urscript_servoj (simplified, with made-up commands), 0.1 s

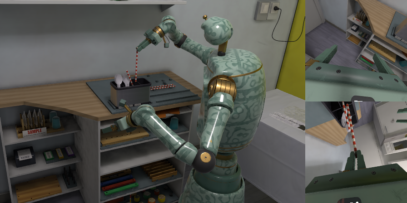R joints 107 46 -60 121 -132 95 15, 518 -116 345, 67 42 -61, -53 85 0, 8. L joints 18 52 -1 122 -137 69 160, 535 299 92, 71 -41 -57, -49 -87 1, 110. Torso joints 273. Base. Camera 228 1472 782, 11 -90 -42, -99 -15 7
right: servoj([1.8683, 0.8078, -1.0506, 2.1101, -2.3107, 1.6503, 0.2680])
right: rq_move(237)
left: servoj([0.3064, 0.9133, -0.0231, 2.1266, -2.3996, 1.2070, 2.7868])
left: rq_move(0)
set_torso([0.273])
set_base([0.000, 0.000, 0.0000])

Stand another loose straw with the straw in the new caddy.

right: servoj([1.8348, 0.8163, -1.0647, 2.1219, -2.3277, 1.6299, 0.2729])
right: rq_move(235)
set_base([0.000, 0.000, 0.0001])
